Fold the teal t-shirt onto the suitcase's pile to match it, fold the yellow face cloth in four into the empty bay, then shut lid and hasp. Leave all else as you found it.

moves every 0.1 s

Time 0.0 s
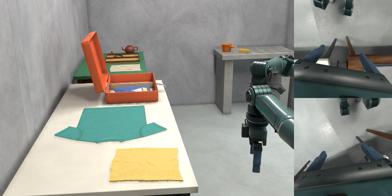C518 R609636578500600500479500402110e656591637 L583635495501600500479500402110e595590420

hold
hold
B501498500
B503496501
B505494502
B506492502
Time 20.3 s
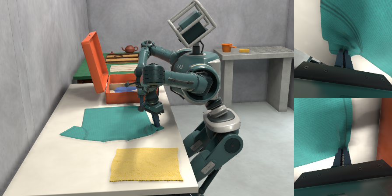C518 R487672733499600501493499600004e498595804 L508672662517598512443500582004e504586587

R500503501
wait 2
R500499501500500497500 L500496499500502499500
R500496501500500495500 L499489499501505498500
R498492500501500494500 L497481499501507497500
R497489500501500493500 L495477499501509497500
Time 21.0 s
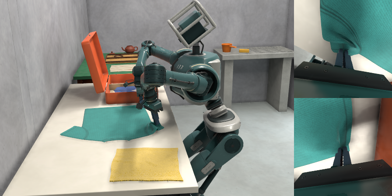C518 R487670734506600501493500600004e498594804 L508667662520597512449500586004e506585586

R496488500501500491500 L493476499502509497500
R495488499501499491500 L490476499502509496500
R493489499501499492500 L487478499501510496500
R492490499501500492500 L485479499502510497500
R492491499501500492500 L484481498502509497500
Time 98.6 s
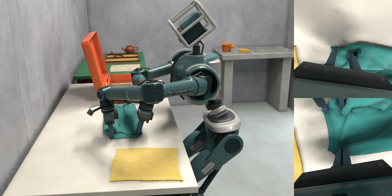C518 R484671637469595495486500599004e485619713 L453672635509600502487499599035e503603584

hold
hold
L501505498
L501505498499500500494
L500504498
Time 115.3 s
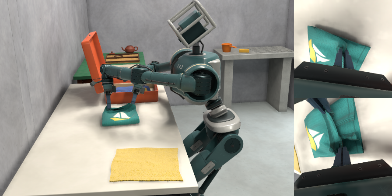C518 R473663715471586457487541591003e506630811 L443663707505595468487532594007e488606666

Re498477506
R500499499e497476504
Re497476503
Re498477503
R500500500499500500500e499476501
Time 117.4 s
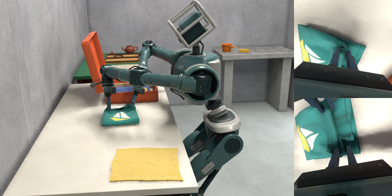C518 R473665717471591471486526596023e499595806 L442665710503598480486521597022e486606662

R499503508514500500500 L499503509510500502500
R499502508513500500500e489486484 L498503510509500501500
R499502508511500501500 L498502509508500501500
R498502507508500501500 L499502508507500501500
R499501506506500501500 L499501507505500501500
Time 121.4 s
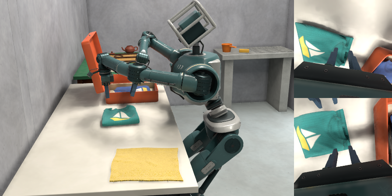C518 R474648721470595496486500599034e497579797 L441648715505600501487500599034e485599656

R503500480500500500503e489491478 L502500480500500499500
R505500469e485488467 L503501469
R505501463e483490461 L505501463500500498500
R506502461500499499500 L505501461500499498500
R506501461 L505502462500499498503
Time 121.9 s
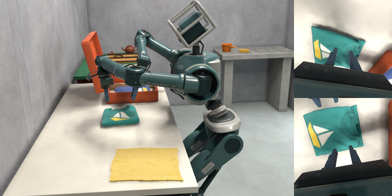C518 R476648704470595496486499599037e489574779 L442648698507600501486500599036e482599637

R506501463 L505502464500500498500
R506503464500500500503 L505502465500500498500
R505503465 L504503466500499498500
R504504466499499500500 L504505467500499498500
R504508470e496502469 L504508471
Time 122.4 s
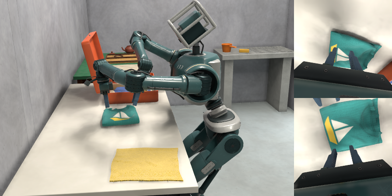C518 R479650684471596496485499599040e483574758 L444650679510600501485500599039e485601618

R504513474e497504470 L503512475500500499503
R503513480e498506477 L502513481
R502512485 L502512486
R501507492 L501507493
R500502498500500500500
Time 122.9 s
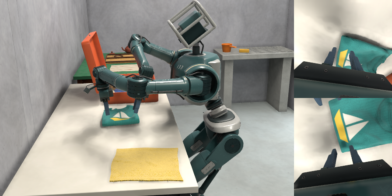C518 R480656674471596496485500599040e482577746 L445655669511599502485500599042e487604610

hold
hold
hold
hold
R499508500 L499508501
R497516500 L499517501
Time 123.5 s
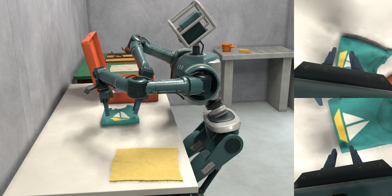C518 R480658674471596496485500599040e482578746 L445658670511599501485500599042e487605610

R497519501 L498520501
R497519501 L498519501
R497518501 L499519502
R497517501 L499518501
R498510500 L499511500
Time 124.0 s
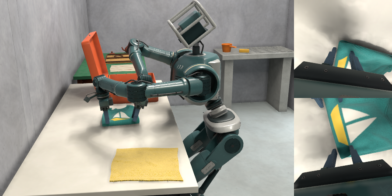C518 R478668675471596496485500599040e480583744 L444668670511599501485500599042e486610611

R500504500500500499500
L500500500
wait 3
L500501500
R499501500 L500502500
R499502500 L500503500
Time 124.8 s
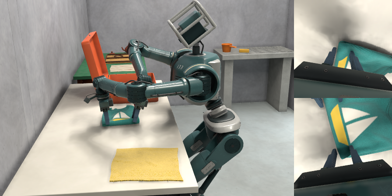C518 R478668675472596496485500599040e479584744 L444669670511599501485500599042e486611611

R500502500 L500504500
R500502500 L500504500
R499503500 L500504500
R499503500 L500504500
R499503500 L501504500
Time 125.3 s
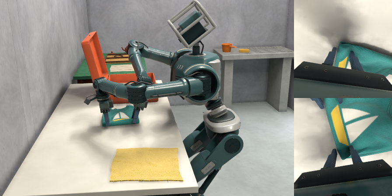C518 R478669675472596496485500599040e479585744 L444670670511599502485500599042e486611611

L501503500
R499502500 L500503500
L500503500
R500502499
R500502499 L501504500
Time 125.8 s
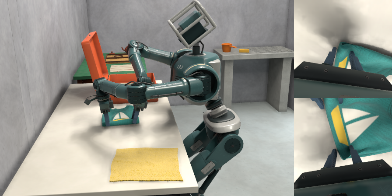C518 R478670675472596496485500599040e479585744 L444671671510599502485500599042e486612611

R499502500
hold
R499502500
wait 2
R499502500499500500496 L500503500499500500494
R499502501 L500504500
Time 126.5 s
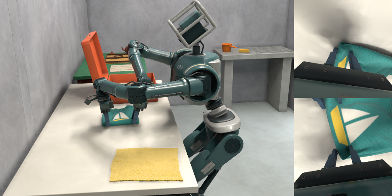C518 R477670675471596495485500599036e479585744 L444671671510599502485500599036e486612611

R499502501500500500492 L500504500499500500494
R499503501 L500504500
R500503501500500500495 L500504500499500499494
L500504501
R499503501499500499494 L500504500499500500495
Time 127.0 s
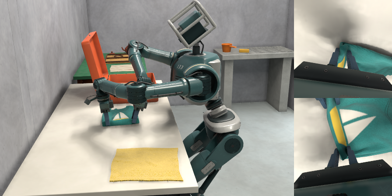C518 R477670676471596496485499599022e479585744 L444671672510599502485500599021e486612612

L501504500
R500503502500500500494 L500504500499500499494
R500503502 L500504500
R500503501500500499494 L500505500500500500494
R500503502 L500504501
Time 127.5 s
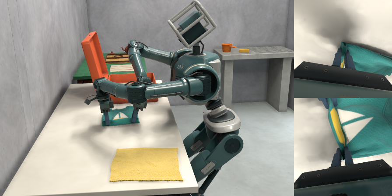C518 R477670676471596496485500599011e479585745 L444671672510600502484500599012e486612612

R500504502499500499496 L500504501499500499495
R500504502 L500504502
hold
R500503503 L500504502
R500504503
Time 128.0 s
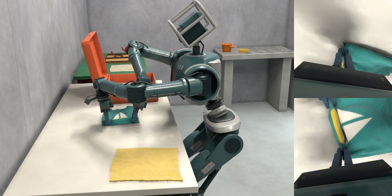C518 R477670677471596495485501599009e479585746 L444671673510599501484501599009e485612613

hold
R500504502501500500500
hold
hold
R500503502
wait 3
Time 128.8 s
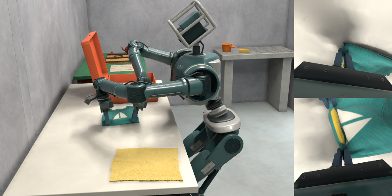C518 R477670677471595495485501599008e479585746 L444671673510599501484501599009e485612613

R500497503 L500497503
R500489505 L500489505
R500480507 L500480507
R501474508 L500473508
R501472509501499500500 L501472509501500501500
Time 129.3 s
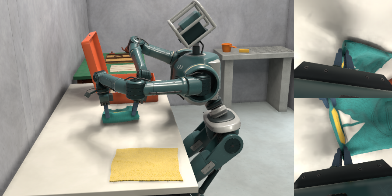C518 R477661680471596495485500599008e480581751 L444661676510599501485500599008e485608615

R500473510 L501472511502499501500
R500473512502499500500 L500473512502499500500
R501473513502499500500 L500473513502499500500
R501474514502499500500 L501474513502499500500
R500474515503498500500e510485516 L501474512502498500500
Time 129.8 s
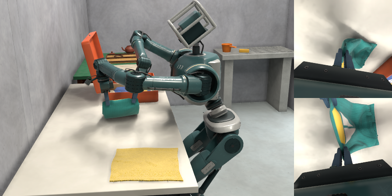C518 R477646687471596498482497598008e484573760 L444646683510599505482497598008e484601619

R500474515503498500500 L501474512502498500500
R501473515502498500500 L501473512502498501500
R502472515502496500500 L501472511502496501500
R502472515503495501500 L502472511503495500500
R502472516503495501500 L502472511503495501500
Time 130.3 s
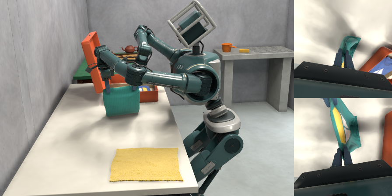C518 R478630696470595500476492597008e490567769 L445631689509599510476492597008e485594624

R502472516503495500500 L503472510502495501500
R502474515503495500500 L504474509502495501500
R501477513502495500500 L504476507503495500500
R500479511502493501500 L504480503503493500500
R500483509502491501500 L504483501502491501500
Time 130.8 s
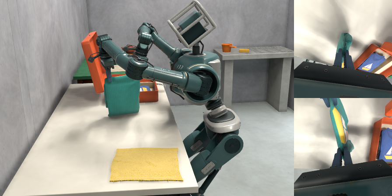C518 R479617703469595500464488593008e496564778 L448618693506599515465488593008e486587626

R499485508502489501500 L505484498501489501500
R498485507501488500500 L506485496501487501500
R498486507501488500500 L506487495501487500500
R499487507501488501500 L507488493501488500500
R498488506501487501500 L507488492501488501500
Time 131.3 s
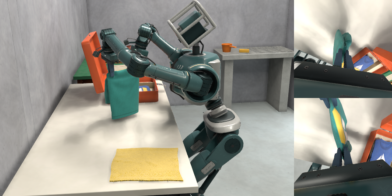C518 R478609707468595495444486582008e498566784 L451610690501598518444486582008e488583621

R498489506501487501500e504502510 L508488492501487501500
R498490505501488500500e504501509 L508489492501487500500
R499489504501488500500 L508489491501488500500
R499490503501487501500 L508490491501488500500
R498492503501487501500 L508491491501487500500
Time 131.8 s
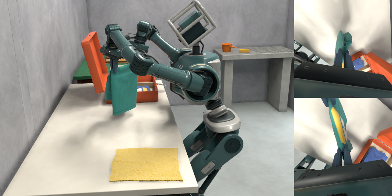C518 R477603709469594489426484565008e499567789 L455604685496598519426484565008e492579614

R498492502501487500500 L508492492500487501500
R498492501501488500500 L508492493500488501500
R498492500501488501500 L507492494500487500500
R498493499500487500500 L507493494500487500500
R497493499500487500500 L508494494500488500500
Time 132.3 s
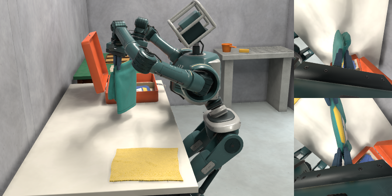C518 R476599709473595482412483545008e499570791 L459600681490598518413483545008e495576609

R496493499500487500500 L508493494500487500500
R496493499500487500500 L508493495500487500500
R495493499500488500500 L508493495500487500500
R495495499500488500500 L508494495500488500500
R495495498500487500500 L508494495500488499500e510488496
